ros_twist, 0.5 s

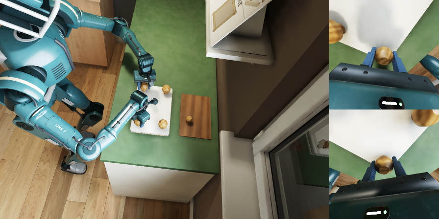R 468 -94 51, 1 0 -100, 74 -67 0, 44. L 466 124 51, 0 -1 -100, -96 -27 0, 44. Base. Camera 536 -688 1165, 4 52 -85, 99 9 11

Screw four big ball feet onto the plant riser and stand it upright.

right_twist: {linear: {x: 0.000, y: 0.000, z: 0.000}, angular: {x: 0.02, y: 0.00, z: -1.80}}
right_gripper: {position: 0.038}
left_twist: {linear: {x: 0.000, y: 0.000, z: -0.003}, angular: {x: 0.00, y: -0.02, z: -1.80}}
left_gripper: {position: 0.038}
cmd_vel: {linear: {x: 0.000, y: 0.000}, angular: {z: 0.000}}
